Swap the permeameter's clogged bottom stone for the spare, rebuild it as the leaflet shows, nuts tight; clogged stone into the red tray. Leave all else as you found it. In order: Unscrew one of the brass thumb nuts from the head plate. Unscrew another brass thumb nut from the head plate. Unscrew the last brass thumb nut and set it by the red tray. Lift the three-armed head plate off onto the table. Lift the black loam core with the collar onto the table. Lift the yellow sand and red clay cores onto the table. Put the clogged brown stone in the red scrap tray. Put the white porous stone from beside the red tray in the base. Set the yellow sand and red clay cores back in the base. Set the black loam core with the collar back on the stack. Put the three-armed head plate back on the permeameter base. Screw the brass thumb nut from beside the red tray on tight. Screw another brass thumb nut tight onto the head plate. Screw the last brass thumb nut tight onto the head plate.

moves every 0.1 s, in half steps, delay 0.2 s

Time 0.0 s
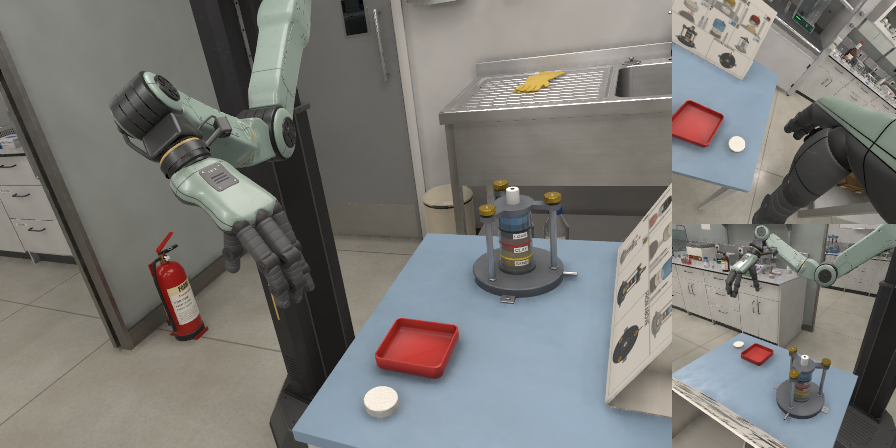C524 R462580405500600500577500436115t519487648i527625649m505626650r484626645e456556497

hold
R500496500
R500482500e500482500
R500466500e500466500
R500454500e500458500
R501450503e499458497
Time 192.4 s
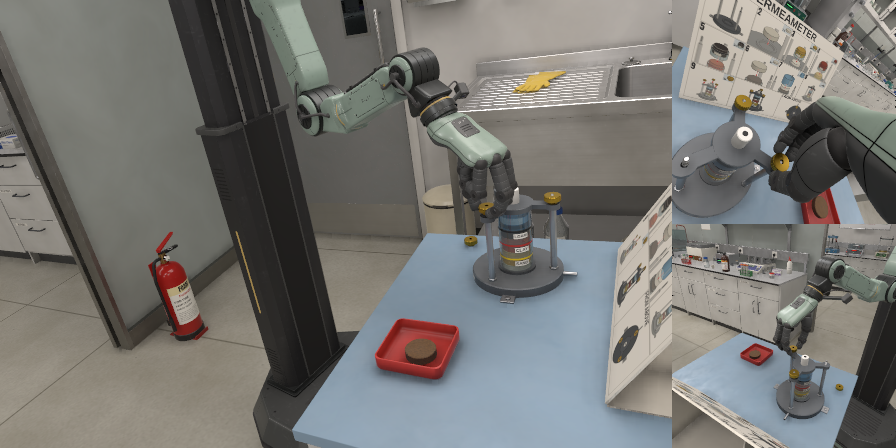C524 R548596465500600500555500417027t519532648i531579650m508578649r487550571e480562555

Rr500499506
Rr500499505
hold
R498498493r500500502
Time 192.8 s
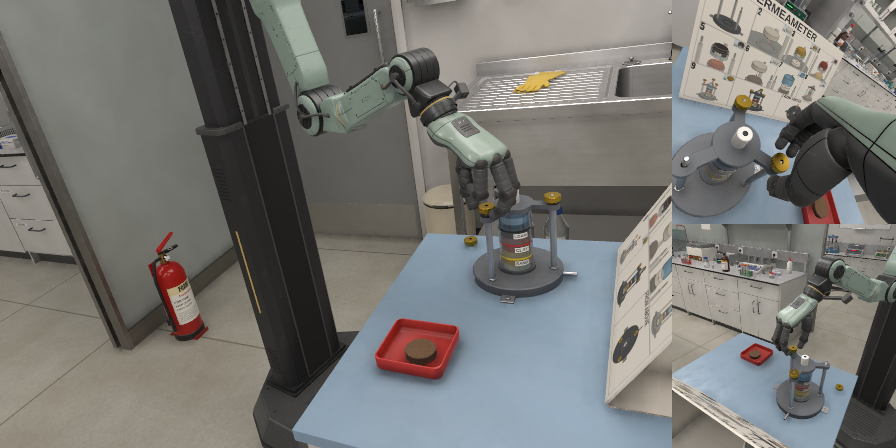C524 R548596465500600500555500417039t519527648i531585650m508585649r487549578e480562555

R493496478
R496494475
R512496492
R530500507
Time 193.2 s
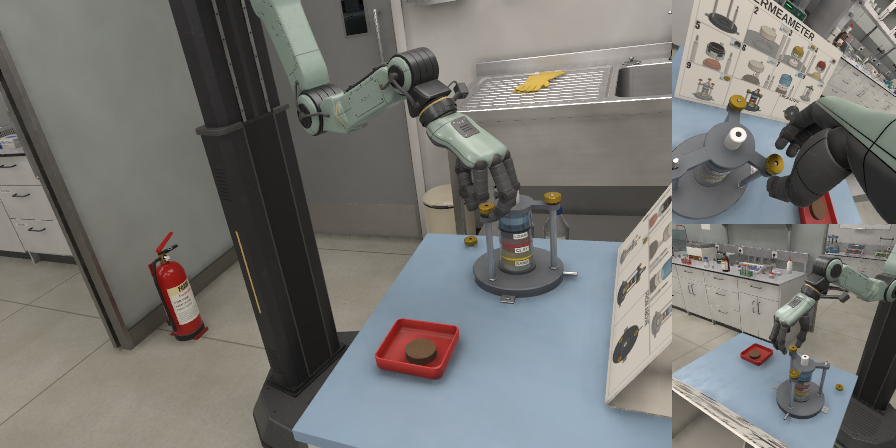C524 R548595461500600500555500417039t519527648i531586650m508585649r487548580e481561553

R541500509t502501500
R544498497
R538498478t505508500
R523500461t502510499
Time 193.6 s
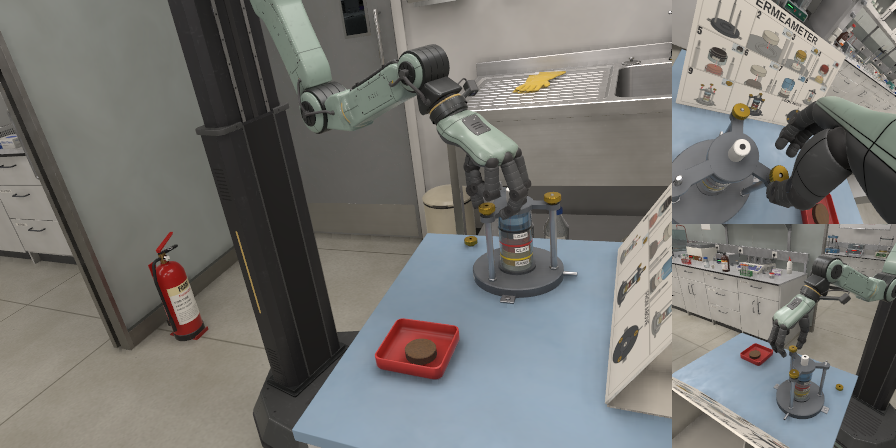C524 R556595462500600500555500417047t520519649i531586650m508585649r487548580e485560551

R500500455t499511499
R477500464t497508499
R460500481t494504500
R459500502
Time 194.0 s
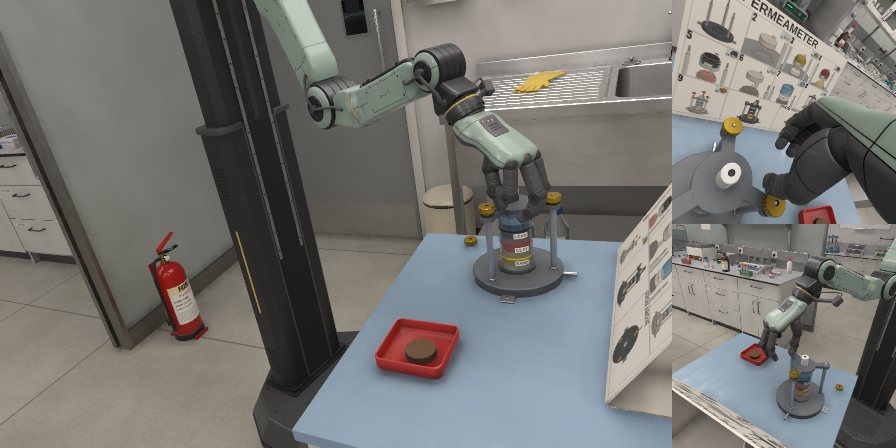C524 R556595454500600500555500417035t523531648i531586650m508585649r487548580e487557546

R466500522500500500500t496497500
R483502534t498495501
R502504541t500491501
R521502535t503490502
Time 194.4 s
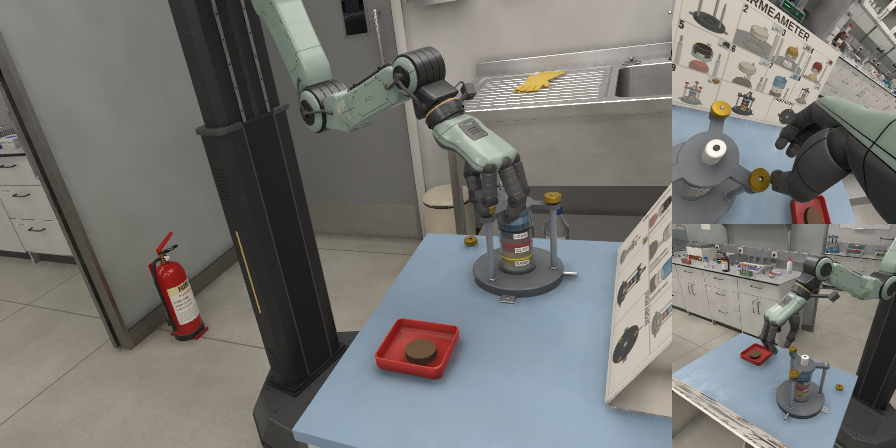C524 R549595457500600500555500417031t516536647i531586650m508585649r487548580e483560550

R538502525t508491502
R545502504t511497501
R542500479t510503500
R525500462t507508499
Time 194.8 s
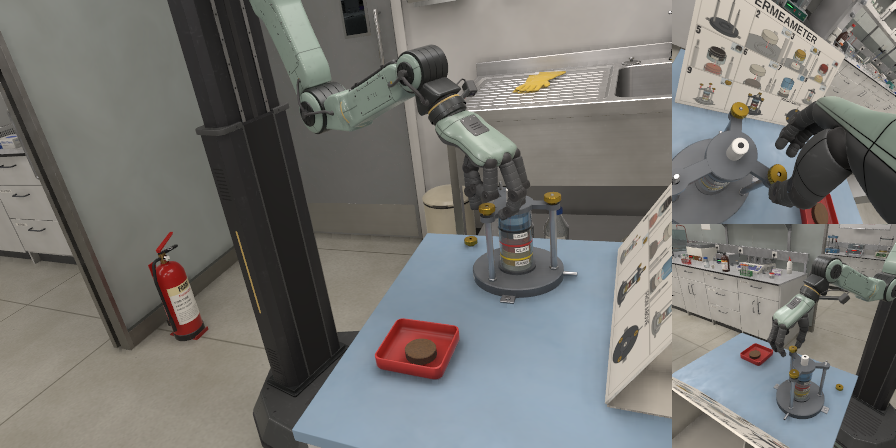C524 R554596462500600500555500417049t517518649i531586650m508585649r487548580e484560551

R501498456t502509499
R479498465t498508499
R463498480t493506499
R456498499t490502500
